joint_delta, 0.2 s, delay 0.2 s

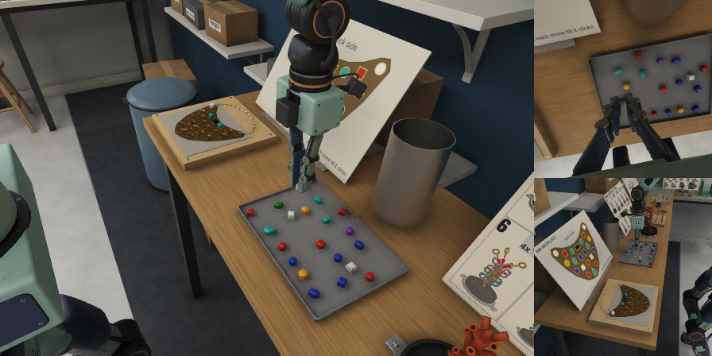R joints -11 36 -15 109 15 36 -12, 496 -8 86, 0 0 -100, -2 -100 0, 12. Torso joints 400. Base. Camera 163 -380 489, 44 64 -63, 83 -56 2

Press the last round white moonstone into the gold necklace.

R404485518461467547556488 B500500500
